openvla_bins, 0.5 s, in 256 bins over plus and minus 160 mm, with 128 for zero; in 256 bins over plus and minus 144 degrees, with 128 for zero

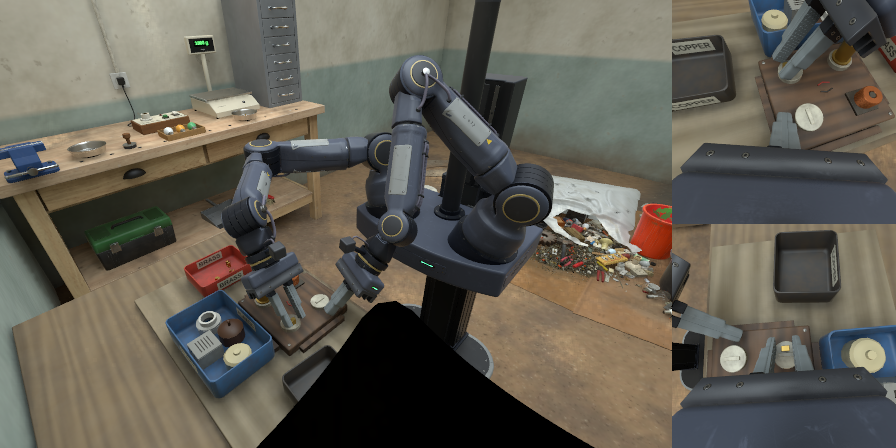R -87 189 686, 42 90 10, -71 39 -59, 23. L -10 182 726, -61 77 18, -39 -49 78, 0. Base. Camera 591, -2 -84 -54

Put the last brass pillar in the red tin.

128 130 129 128 128 128 0 128 128 128 128 128 128 0 128 128 128
